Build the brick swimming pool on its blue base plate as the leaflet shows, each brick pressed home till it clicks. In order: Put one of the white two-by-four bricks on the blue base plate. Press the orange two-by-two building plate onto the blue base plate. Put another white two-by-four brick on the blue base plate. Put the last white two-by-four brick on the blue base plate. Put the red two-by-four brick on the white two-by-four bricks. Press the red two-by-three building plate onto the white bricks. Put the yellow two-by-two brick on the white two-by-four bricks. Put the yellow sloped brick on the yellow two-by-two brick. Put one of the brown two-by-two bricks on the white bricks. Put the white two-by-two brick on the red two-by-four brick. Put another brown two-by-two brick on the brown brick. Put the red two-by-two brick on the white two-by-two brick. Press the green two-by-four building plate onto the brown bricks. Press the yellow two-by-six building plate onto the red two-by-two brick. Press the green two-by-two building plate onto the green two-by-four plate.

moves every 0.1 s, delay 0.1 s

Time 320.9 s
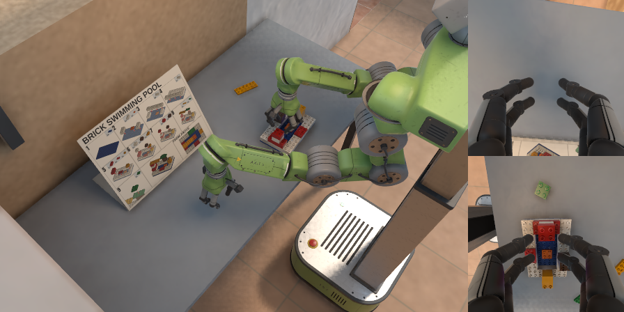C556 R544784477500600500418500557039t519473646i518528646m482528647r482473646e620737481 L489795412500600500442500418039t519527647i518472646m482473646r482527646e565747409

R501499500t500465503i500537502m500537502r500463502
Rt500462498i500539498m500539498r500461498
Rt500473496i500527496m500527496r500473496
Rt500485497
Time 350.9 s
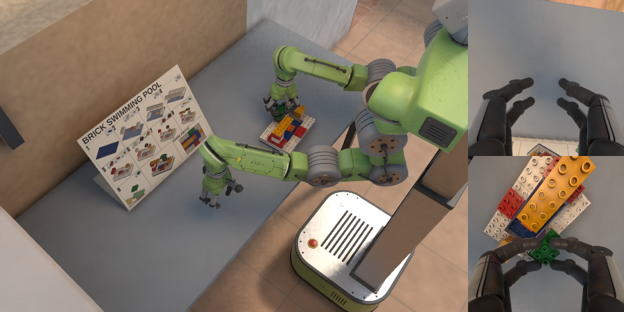C556 R545794500501600499401501485011t519486629i518513629m482513629r482485629e620740489 L489795412500600500442500418039t519527647i518472646m482473646r482527646e565747409

hold
hold
R501500500
R501501500
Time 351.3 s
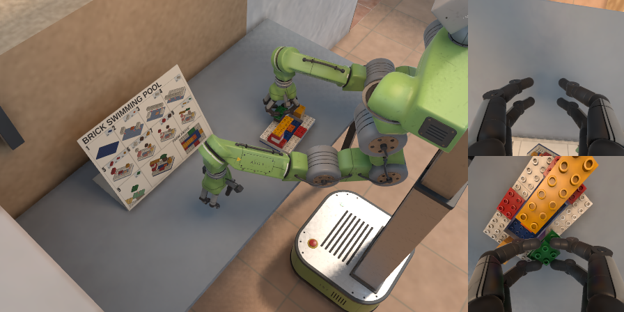C556 R545794500502600499401502485011t518486630i518513629m482514630r482486629e620740489 L489795412500600500442500418039t519527647i518472646m482473646r482527646e565747409

R501501500
R501502500t500505496i500492495m500492496r500508496
Rt500502499i500497499m500497499r500503499
Rt500499500i500501500m500501500r500499500
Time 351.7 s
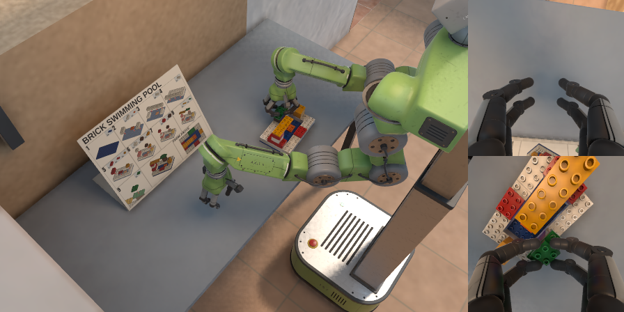C556 R545795500502600499401502485012t518486630i518513629m482514630r482486629e620741489 L489795412500600500442500418039t519527647i518472646m482473646r482527646e565747409

hold
Rt500497500i500503500m500503500r500498500
Rt500497500i500503500m500503500r500497500
Rt500496500i500505501m500504500r500495501
